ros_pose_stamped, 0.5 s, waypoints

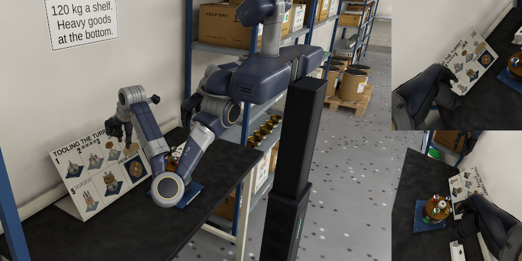R 349 -1 304, -1 1 -100, 50 87 0, 21, tips 15 22 124, 15 72 126, 6 43 74, -10 40 66, -22 39 59. L 405 331 342, 0 0 -100, -97 26 0, 24, tips 15 -19 125, 15 -74 125, 6 -43 74, -10 -40 66, -21 -39 60. Base. Camera -391 1029 892, 51 -74 -44, -81 -58 2
right_pose: {position: {x: 0.3494, y: -0.0011, z: 0.3037}, orientation: {x: -0.257, y: -0.966, z: -0.003, w: 0.004}}
right_gripper: {position: 0.0208}
right_thumb: {thumb_x: 0.0145, thumb_y: 0.0218, thumb_z: 0.1244}
right_index: {index_x: 0.0152, index_y: 0.0717, index_z: 0.1258}
right_middle: {middle_x: 0.0060, middle_y: 0.0434, middle_z: 0.0739}
right_ring: {ring_x: -0.0099, ring_y: 0.0401, ring_z: 0.0660}
right_little: {little_x: -0.0217, little_y: 0.0393, little_z: 0.0592}
left_pose: {position: {x: 0.4049, y: 0.3307, z: 0.3416}, orientation: {x: 0.609, y: -0.793, z: 0.000, w: 0.001}}
left_gripper: {position: 0.0242}
left_thumb: {thumb_x: 0.0151, thumb_y: -0.0194, thumb_z: 0.1246}
left_index: {index_x: 0.0151, index_y: -0.0739, index_z: 0.1251}
left_middle: {middle_x: 0.0061, middle_y: -0.0433, middle_z: 0.0742}
left_ring: {ring_x: -0.0100, ring_y: -0.0402, ring_z: 0.0658}
left_little: {little_x: -0.0210, little_y: -0.0392, little_z: 0.0596}
base: {forward: 0.0000, left: 0.0000, turn_left: 0.000}

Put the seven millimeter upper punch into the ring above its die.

finished: true
